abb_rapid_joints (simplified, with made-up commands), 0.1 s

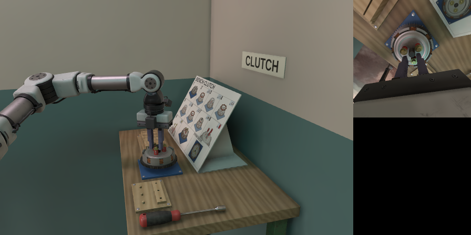R joints -56 107 86 97 73 91 -81, 753 51 92, 0 0 -100, 63 -78 0, 23. Torso joints 570. Base. Camera 345 -682 464, 53 79 -31, 82 -57 -2
MoveAbsJ [-56.1,106.6,86.2,97.2,73.2,91.3,-81.0], v10, fine, tool0;
g_MoveTo 23.0;
Set_torso [570.0];
Set_base [0.0,0.0,0.0];

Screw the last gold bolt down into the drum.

MoveAbsJ [-55.9,107.1,86.8,98.7,72.8,90.4,-88.3], v60, fine, tool0;
g_MoveTo 25.7;
Set_base [0.1,-0.1,0.0];
